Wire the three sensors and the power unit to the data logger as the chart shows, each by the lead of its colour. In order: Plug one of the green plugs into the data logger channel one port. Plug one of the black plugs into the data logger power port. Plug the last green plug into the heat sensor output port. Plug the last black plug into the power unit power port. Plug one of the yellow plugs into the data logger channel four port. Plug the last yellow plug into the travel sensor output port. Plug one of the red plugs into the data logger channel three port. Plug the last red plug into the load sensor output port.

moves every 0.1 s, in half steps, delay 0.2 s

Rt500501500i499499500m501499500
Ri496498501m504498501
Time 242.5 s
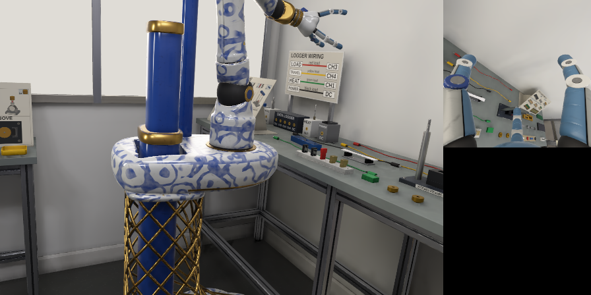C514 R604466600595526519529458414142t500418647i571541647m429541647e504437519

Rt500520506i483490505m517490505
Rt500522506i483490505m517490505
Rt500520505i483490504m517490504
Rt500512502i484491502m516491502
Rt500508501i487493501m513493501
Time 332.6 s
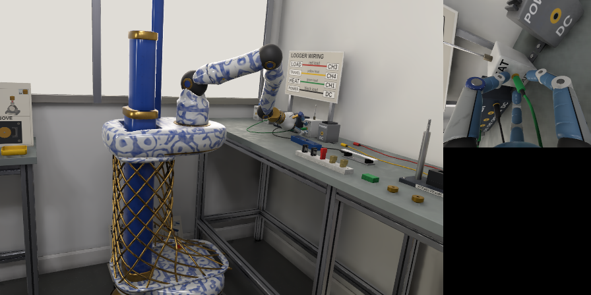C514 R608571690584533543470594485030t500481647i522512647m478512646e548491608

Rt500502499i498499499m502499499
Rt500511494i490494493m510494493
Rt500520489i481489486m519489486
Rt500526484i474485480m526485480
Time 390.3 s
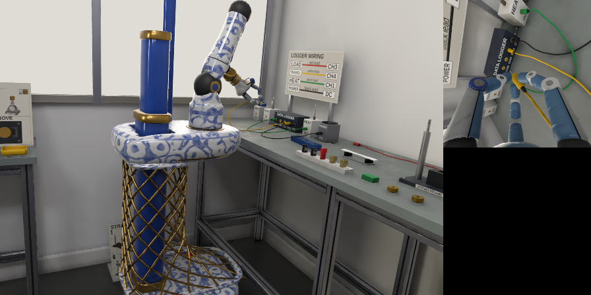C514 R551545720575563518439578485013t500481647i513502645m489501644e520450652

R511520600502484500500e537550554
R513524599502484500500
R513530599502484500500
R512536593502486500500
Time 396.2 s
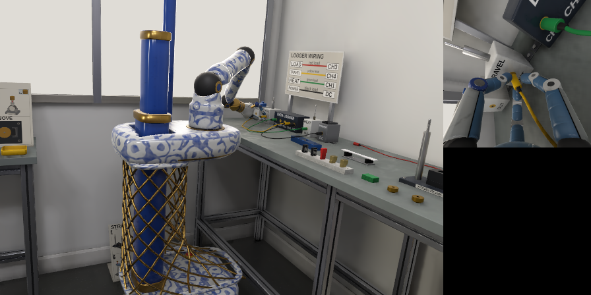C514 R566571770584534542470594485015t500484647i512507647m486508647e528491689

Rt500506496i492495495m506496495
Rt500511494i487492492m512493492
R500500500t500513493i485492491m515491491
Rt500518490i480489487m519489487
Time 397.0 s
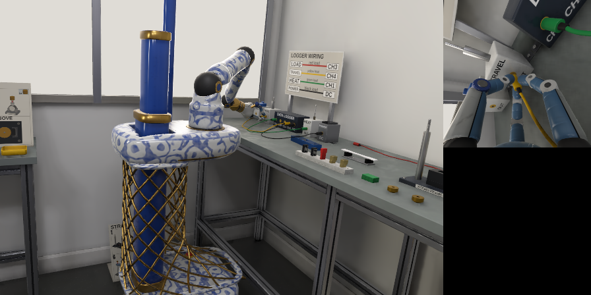C514 R566571770584534542470594485009t500487646i508505645m488507645e528492689

R512500510
R514500512
R518500507
R521500504
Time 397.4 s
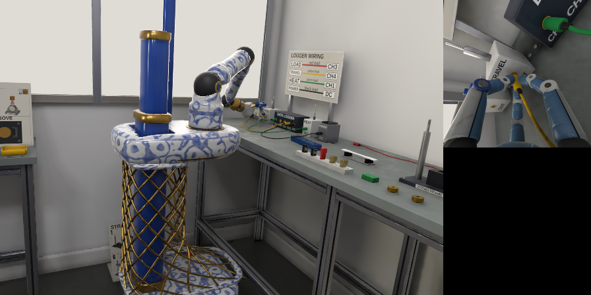C514 R566570771584534542470594485008t500488645i508506645m489508645e528492689

R520504508i477486483
R517506513500502500500
hold
R512502508
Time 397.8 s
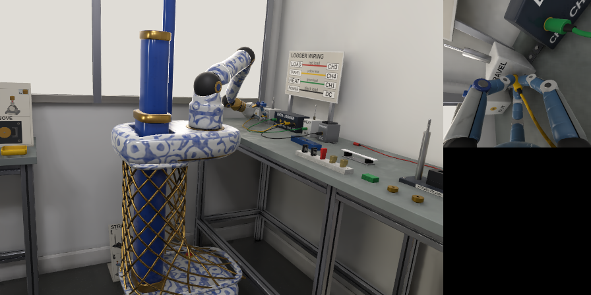C514 R568570771584534542470594485008t500488645i508506645m489508645e529492689

hold
hold
R505502503
R498502500
R498502498
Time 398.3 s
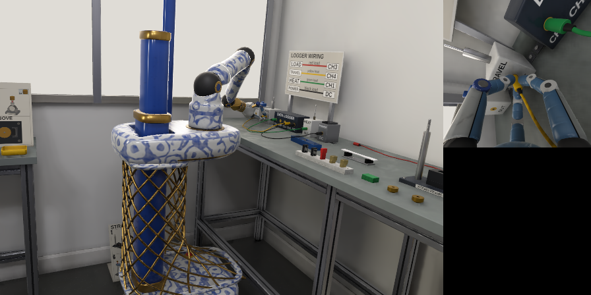C514 R568570771584534542470594485008t500488645i508506645m489508645e529492689

hold
hold
Rt500514492i483490488m518490489
Rt500505498i494496497m506496497
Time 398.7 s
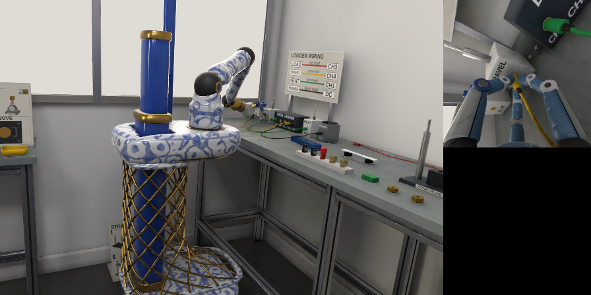C514 R567571771584534542470594485012t500485647i510505646m487507646e529492689

Rt500499500i501500500m499500500
Rt500499500i501501500m499501500
R500500502t500499500i501501500m499501500
Rt500499499i501501499m498501499
Rt500495500i506504500m495503500
Rt500492500i509506500m494503501
hold
Rt500497500i505503501
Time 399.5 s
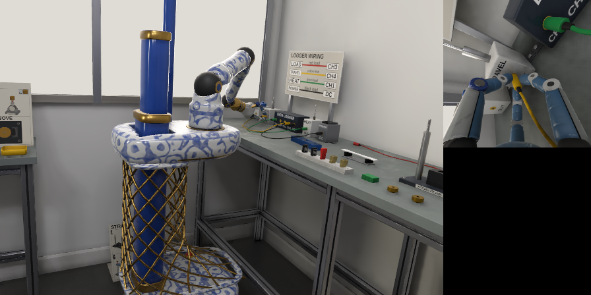C514 R567571771584534542470594485022t500480646i515509646m483510646e529492689

hold
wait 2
R500496498
R498490498
R491478496
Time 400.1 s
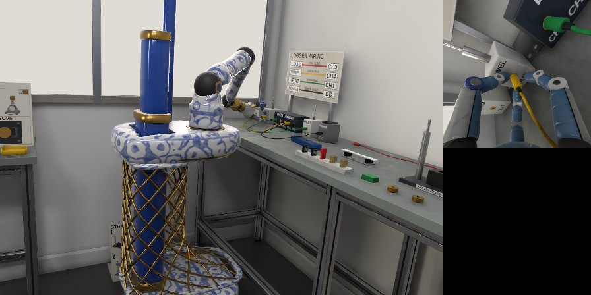C514 R567571771584534542470594485030t500477646i520512647m481511647e529492689

R484466491
R473452485
R462440481
R457438480
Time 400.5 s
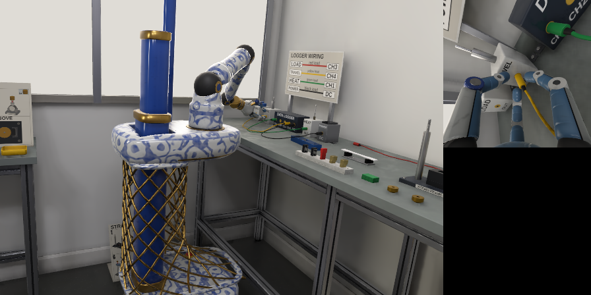C514 R565565770584534542470594485030t500477646i520512647m481511647e527486687

R462444481
R475466488
R491488496
hold
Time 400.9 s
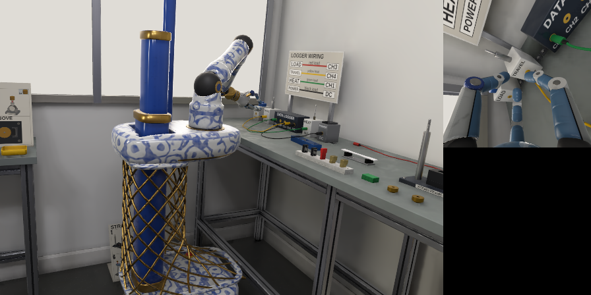C514 R556553766584534542470594485030t500477646i520512647m481511647e524477683

hold
B500499500
B500490500
B500477500
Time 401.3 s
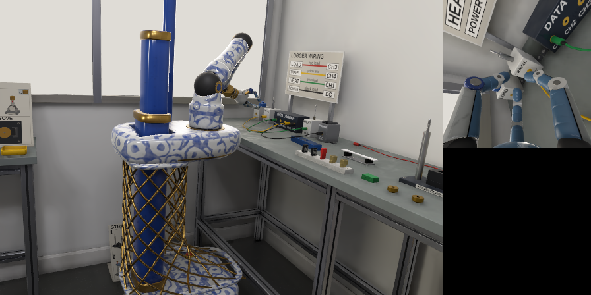C514 R556553765584534542470594485030t500477646i520512647m481511647e524477683

B500465499
B499460499
B499463500
B500475500
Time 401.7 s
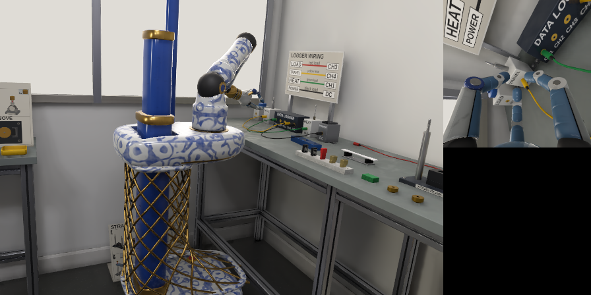C514 R562553754584534541469594485030t500477646i520512647m481511647e530477671

hold
hold
hold
hold
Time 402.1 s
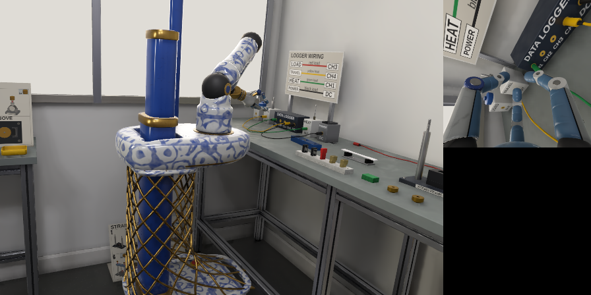C514 R565553749584534541470594485030t500477646i520512647m481511647e532477666

hold
hold
hold
R517492481500496502500
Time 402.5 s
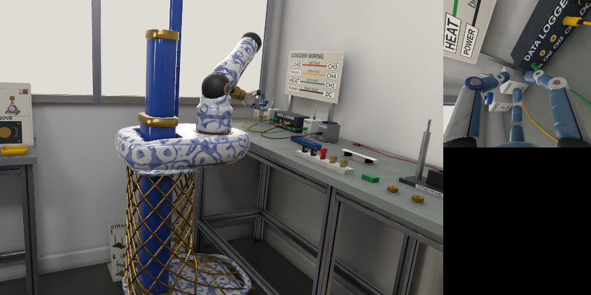C514 R565553748584534541470594485030t500477646i520512647m481511647e533477666

R535486461498490502500
R554478441499486504500
R565474433497482505500
R571470425497480505500
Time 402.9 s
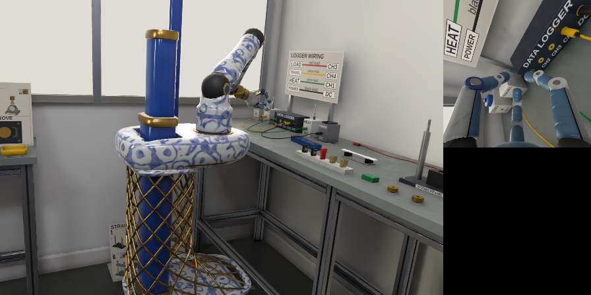C514 R571550741581535546469594483030t500477646i520512647m481511647e536470657

R573470421497480505500
R573470421497482507500
R575470421495480507500
R575470421495480505500
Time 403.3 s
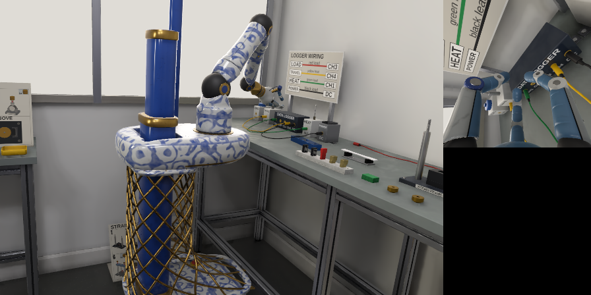C514 R586544725573539557469592476030t500477646i520512647m481511647e540458637

R575470421497480505500
R573474423497480505500
R575476421495480505500e527496395
R575480421497480505500e547516375
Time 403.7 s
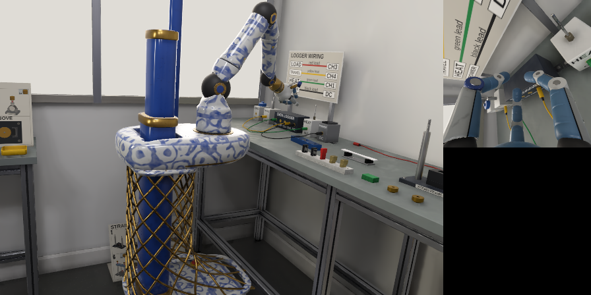C514 R601538709562543565470590469030t500477646i520512647m481511647e541451618

R578482420496478503500e561540358
R579488422498478502500e565564351
R579492422498478502500
R579502422498478502500
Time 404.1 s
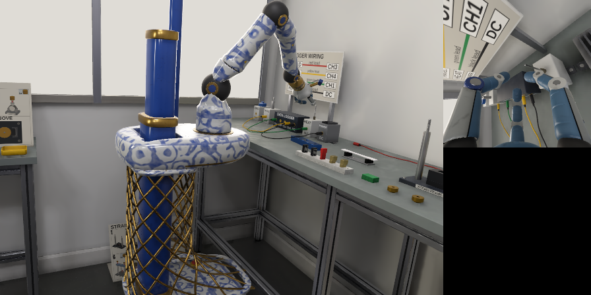C514 R616536692551548572473588461030t500477646i520512647m481511647e551457591

R577514424498480502500
R576524427498480502500
R574532427498480502500
R572538427496480503500
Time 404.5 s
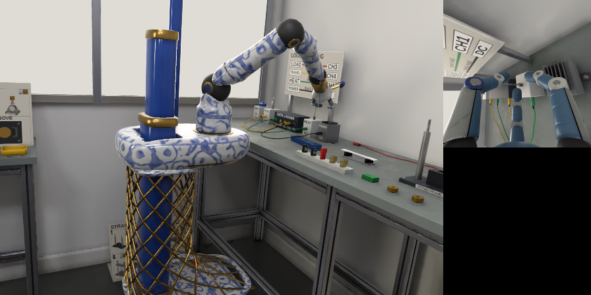C514 R631538675539551577478586454030t500477646i520512647m481511647e560477568

R570542428496480503500
R568546430496482503500e529594482
R568548430496482501500e530588498
R565554433496482501500e531580514
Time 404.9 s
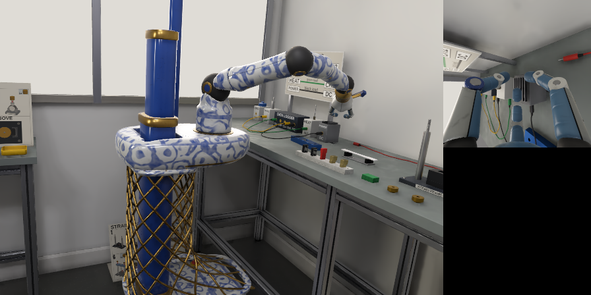C514 R646547660526554580483584449030t500477646i520512647m481511647e567498559

R558560440496484501500e532574527
R550560450496488501500e526564532
R539554460496490501500
R524538475496494501500
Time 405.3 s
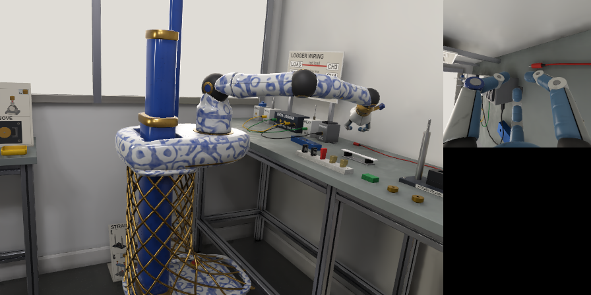C514 R658559646516556581489583445030t500477646i520512647m481511647e573515564

R512522490
R505508495498500498500
hold
R502498500
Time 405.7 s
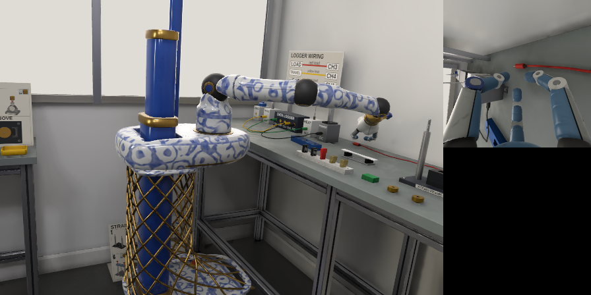C514 R661565643513557581490582444030t500477646i520512647m481511647e576519568

hold
hold
hold
R503506516
R508516533500498500500
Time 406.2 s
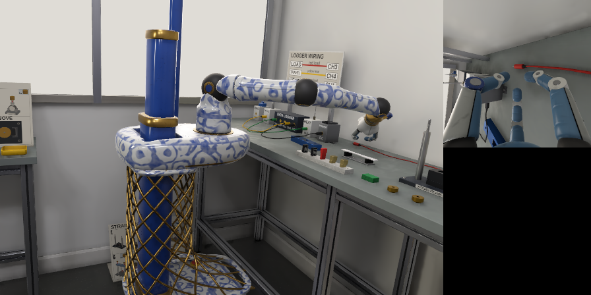C514 R662565642514557581491582443030t500477646i520512647m481511647e576519568

R511524547
R512526553500498500500
R510528553
R507530546
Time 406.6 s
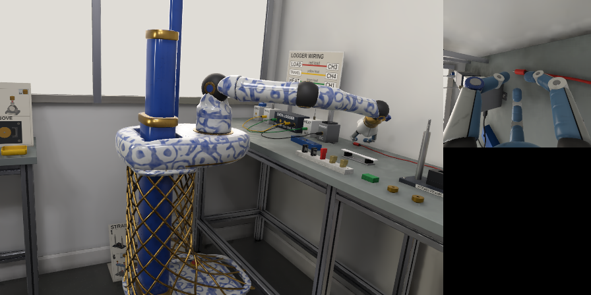C514 R664570651512557581491582443030t500477646i520512647m481511647e579522576

R504528530500500500500
R501524514
R499518506
R498514500
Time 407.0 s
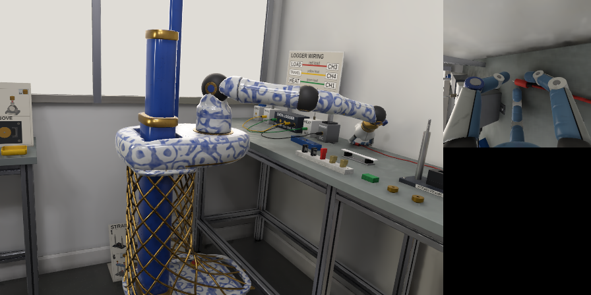C514 R665575658512557581491582443030t500477646i520512647m481511647e581526583

hold
R500508502i500504501m499503501
Rm499505501
Ri500506501
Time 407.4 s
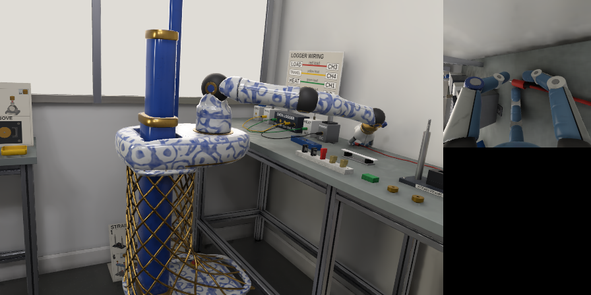C514 R665577658512557581492582443027t500477646i519507646m481508646e581527583

Rt500504500i491499501m508498501
Ri488496497m513496497
Ri489497497m512496497
Ri495501499m506500498
Ri496504500m504503499
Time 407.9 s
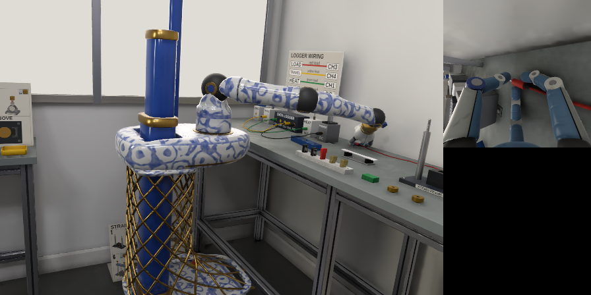C514 R665577658512557581492582443016t500480646i513504645m486505646e581527583

hold
Ri497504500m503502500
hold
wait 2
Ri484494491m516494491
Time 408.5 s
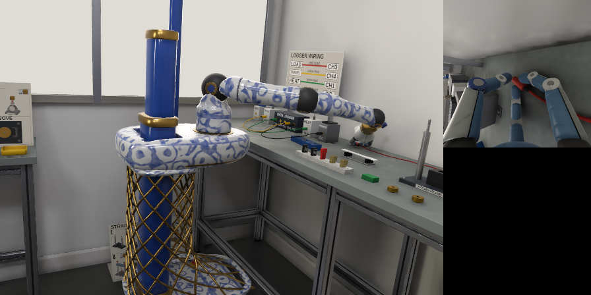C514 R665577658512557581492582443016t500481646i513505646m486505646e581527583

hold
hold
Ri487497493m515498493
Ri487498494
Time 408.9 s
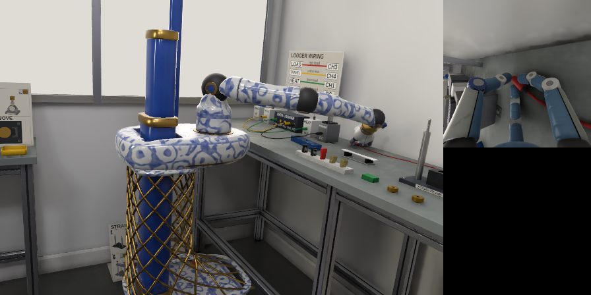C514 R665578658512557581491582443014t500481646i512502644m487501645e581527583

hold
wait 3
R500494500
R500486498
R499474496
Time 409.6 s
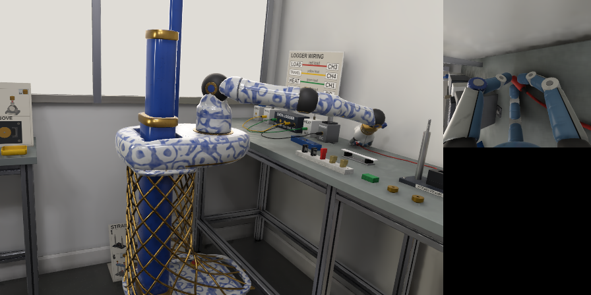C514 R665577658512557581491582443014t500481646i512502644m487501645e581527583

R499466492
R497460486
R497462484e497486482
R498474490
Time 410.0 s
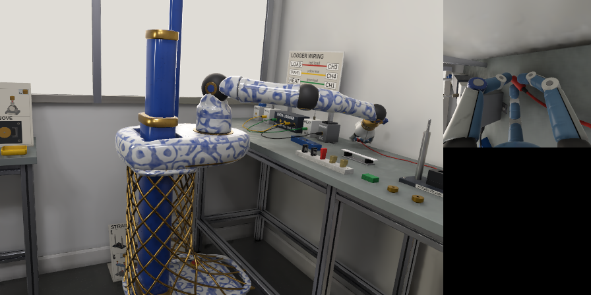C514 R664570656512557581491582443014t500481646i512502644m487501645e581523581

hold
R500500500
hold
hold
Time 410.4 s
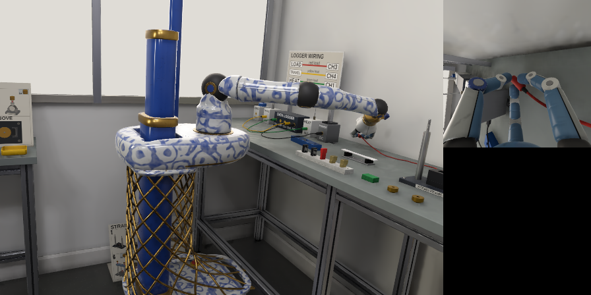C514 R664567655512557581491582443014t500481646i512502644m487501645e580522579

R482482503502500498500
R460462506501502496500
R438444504503502493500
R424438508505502493500
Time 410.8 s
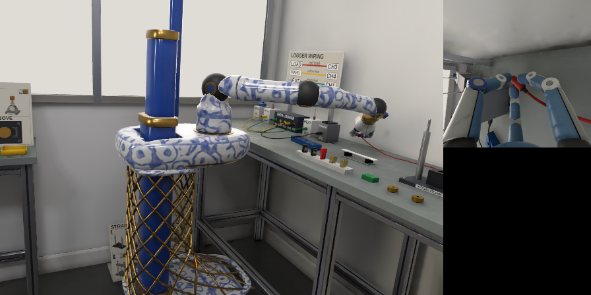C514 R661564656513557581492582444014t500481646i512502644m487501645e578518573

R414438510504502491500
R404444510504502491500e448444430
R398456511504502491500e445452435
R397466514506502489500e447454447
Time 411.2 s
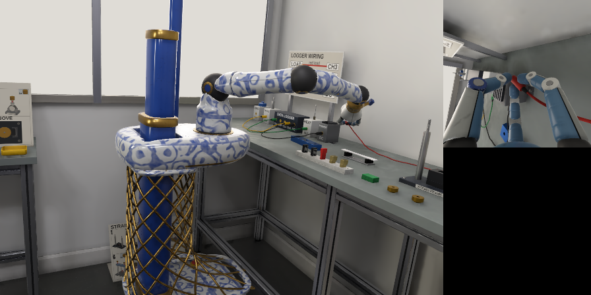C514 R643552658519554582497584446014t500481646i512502644m487501645e568505558

R398472519506504489500e448444461
R400478529504508491500e454432482
R411482547500516492500
R423488564499524492500
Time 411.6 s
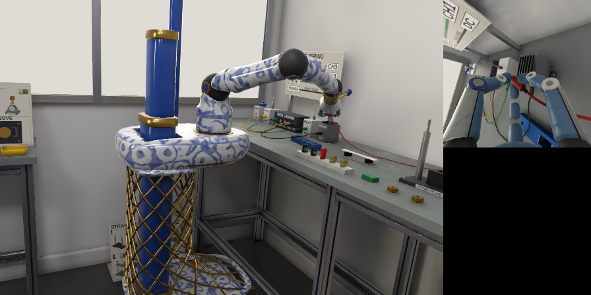C514 R622545663527549583501586448014t500481646i512502644m487501645e557492550

R429494577499530492500
R434498584497534493500
R441502585495538493500
R443502584495540493500
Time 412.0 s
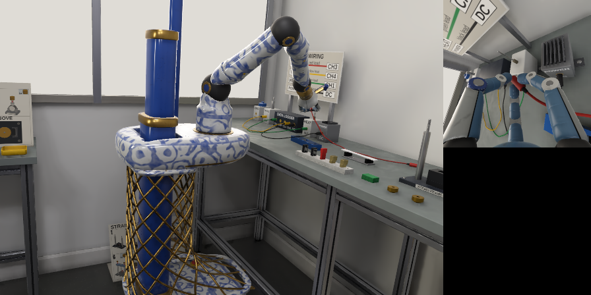C514 R607544678546548574495585448014t500481646i512502644m487501645e551463574

R443504586494540491500
R443508586492538491500
R441516588493540493500
R440522589493540493500
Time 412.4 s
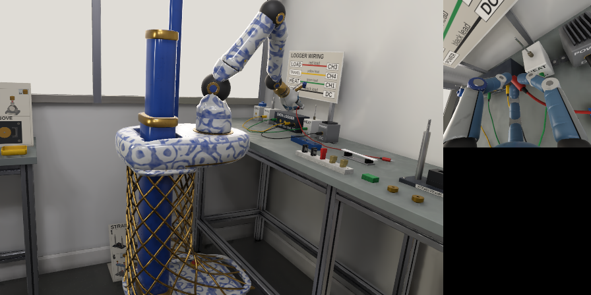C514 R596545696567547557486584448014t500481646i512502644m487501645e545452610

R438528591491540494500
R440532591489538496500e510572637
R440538591489538498500
R443544586491536498500
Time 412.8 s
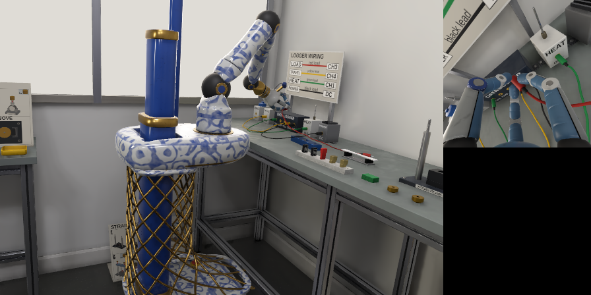C514 R585550713582546533475583450014t500481646i512502644m487501645e546462638

R459550571493530497500
R477552551495522497500
R497548529498512498500
R509540513
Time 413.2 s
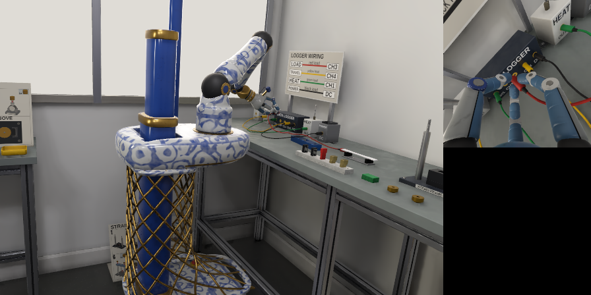C514 R577560727588546511464580452014t500481646i512502644m487501645e543480661

R511528504500500500500
R507514503
R502506502
hold
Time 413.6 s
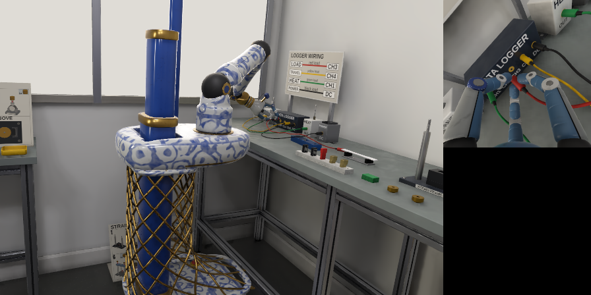C514 R578566729589546509464580452014t500481646i512502644m487501645e543485665

hold
hold
hold
R510502500497504507500
R519506503496508513500
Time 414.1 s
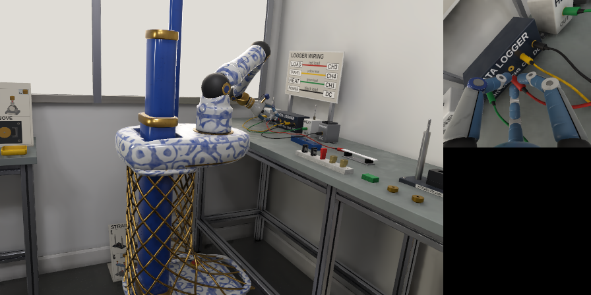C514 R578566729588546509464580452014t500481646i512502644m487501645e543485665

R525508501495510515500
R523506502495510515500
R517506503
R511506506
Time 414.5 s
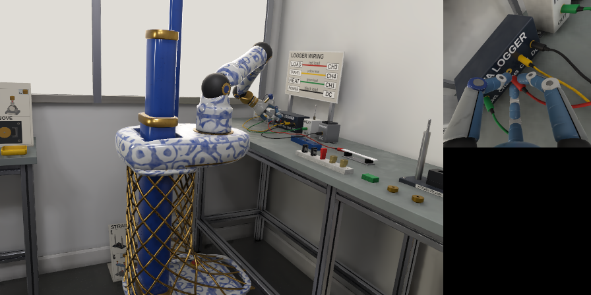C514 R583568730583555501452574453014t500481646i512502644m487501645e546487664

R507506505500500500500
R507504505
R507502503
R507498503
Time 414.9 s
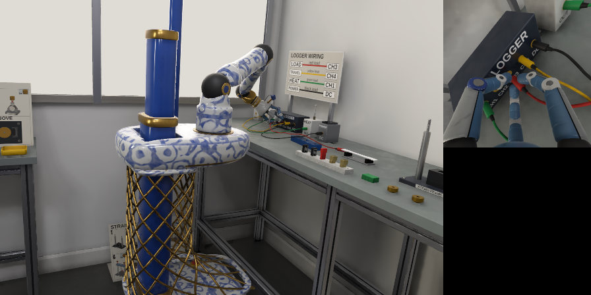C514 R585569730583556501451573452014t500481646i512502644m487501645e546489664

R506498501503496493500
R506500501506494487500
R506500501505492483500
R509498502505492483500
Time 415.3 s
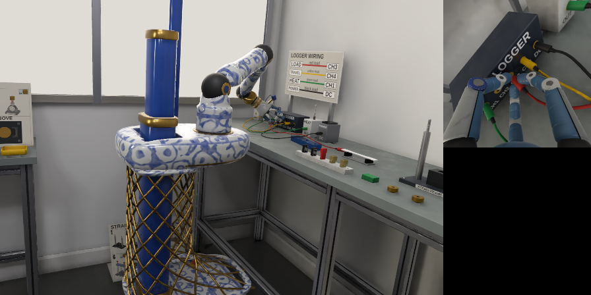C514 R586569731586551505457577453013t500481646i512503644m487502645e546489664

R509500502505492483500
R509504502507494482500
R506504501505494485500
R506500499504496489500
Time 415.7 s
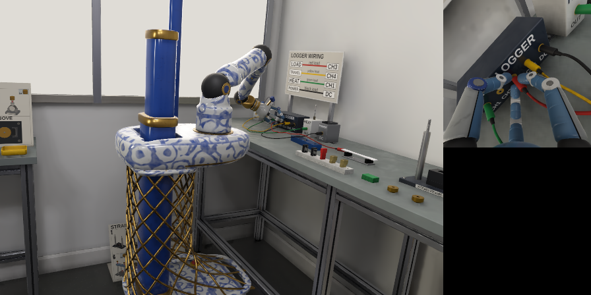C514 R587569732591541510468583453013t500481646i512503644m488503645e545490666

hold
hold
Rt500491500i504503499m496503499
Ri507504499m493504499
